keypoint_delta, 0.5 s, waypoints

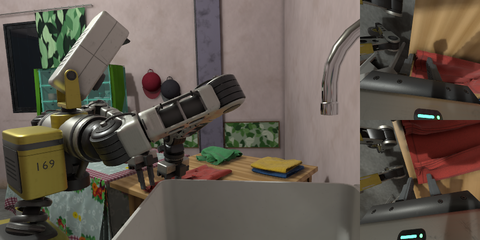R -44 373 984, -9 99 15, 69 -5 73, 35. L -141 374 1079, 14 99 -7, 68 -5 73, 34. Base. Camera 400, -1 12 99, 100 5 0

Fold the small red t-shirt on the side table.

R500510500500500500500500500 L500509500501500501501500501 B500500500
